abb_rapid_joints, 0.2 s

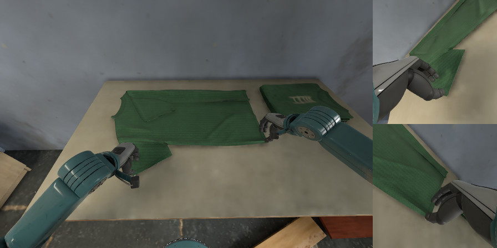R joints 35 56 -34 113 36 -68 41, 523 -314 42, 3 0 -100, 100 0 3, 31, tips 15 24 124, 21 70 125, 4 70 125. L joints 15 32 -31 141 6 -96 44, 397 183 38, 4 0 -100, -100 0 -4, 31, tips 15 -24 124, 21 -70 126, 4 -70 125. Torso joints 261. Base. Head 0 49. Camera 165 0 513, 66 0 -75, 0 -100 0
T_ROB_R: MoveAbsJ [35.2,56.0,-33.8,113.4,35.7,-68.5,41.4], vmax, fine, tool0;
T_ROB_R: g_MoveTo 31.4;
T_ROB_R: Set_thumb [15.0,23.9,124.1];
T_ROB_R: Set_index [20.9,70.4,125.1];
T_ROB_R: Set_middle [4.0,70.2,124.7];
T_ROB_L: MoveAbsJ [14.6,32.3,-30.8,141.3,5.6,-96.0,43.6], vmax, fine, tool0;
T_ROB_L: g_MoveTo 31.2;
T_ROB_L: Set_thumb [14.8,-23.9,124.2];
T_ROB_L: Set_index [21.1,-70.0,125.6];
T_ROB_L: Set_middle [3.8,-70.3,124.8];
Set_torso [261.1];
Set_base [0.0,0.0,0.0];
Set_head [-0.1,48.6];

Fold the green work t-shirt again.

T_ROB_R: MoveAbsJ [35.1,55.8,-33.9,113.2,35.4,-68.3,41.5], vmax, fine, tool0;
T_ROB_R: g_MoveTo 31.8;
T_ROB_R: Set_thumb [15.1,23.5,124.2];
T_ROB_R: Set_index [20.8,70.7,125.1];
T_ROB_R: Set_middle [4.0,70.3,124.8];
T_ROB_L: MoveAbsJ [14.5,32.3,-30.8,140.8,5.5,-95.5,43.6], vmax, fine, tool0;
T_ROB_L: g_MoveTo 31.5;
T_ROB_L: Set_thumb [14.9,-23.5,124.3];
T_ROB_L: Set_index [21.1,-70.3,125.7];
T_ROB_L: Set_middle [3.8,-70.2,124.8];
Set_base [0.1,0.1,0.0];
